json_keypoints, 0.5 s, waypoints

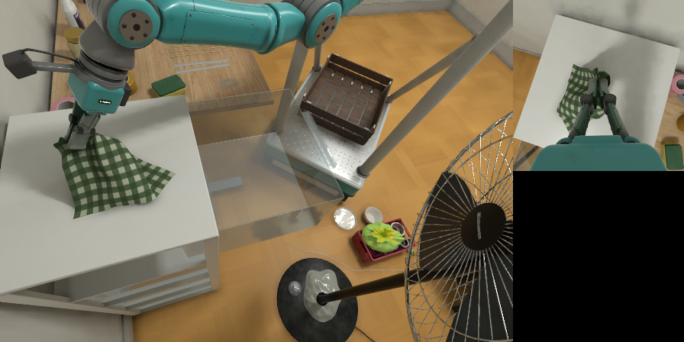R 1143 -413 991, 55 -27 -79, -44 -90 0, 2. Camera 1266 -49 1392, -50 -14 -86, -46 88 12
{"arm": {"points": [1077.3, -381.2, 1086.4, 1147.7, -403.0, 991.1, 1137.9, -423.1, 991.0]}}

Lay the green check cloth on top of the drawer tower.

{"arm": {"points": [1069.5, -434.6, 1011.9, 1143.4, -464.2, 921.6, 1133.6, -481.7, 921.6]}}
